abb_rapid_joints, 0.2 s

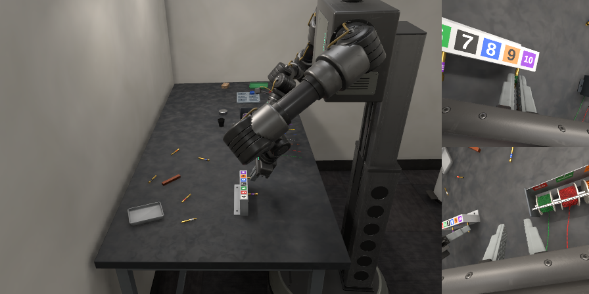R joints 10 42 -49 138 -47 -66 -63, 334 -146 142, 48 36 -80, 7 -93 -37, 30. L joints 59 28 -122 119 -21 -63 -29, 354 103 55, 39 -27 -88, 6 -95 31, 6. Torso joints 889. Base. Camera 321 1231 835, 12 -86 -50, -99 -11 -4
T_ROB_R: MoveAbsJ [9.7,42.0,-49.4,137.8,-46.7,-66.2,-63.2], vmax, fine, tool0;
T_ROB_R: g_MoveTo 29.7;
T_ROB_L: MoveAbsJ [59.5,28.0,-121.5,119.3,-20.6,-63.0,-28.8], vmax, fine, tool0;
T_ROB_L: g_MoveTo 6.0;
Set_torso [888.6];
Set_base [0.0,0.0,0.0];

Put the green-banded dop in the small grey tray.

T_ROB_L: MoveAbsJ [59.5,28.0,-121.5,119.3,-20.8,-63.1,-28.6], vmax, fine, tool0;
T_ROB_L: g_MoveTo 0.0;
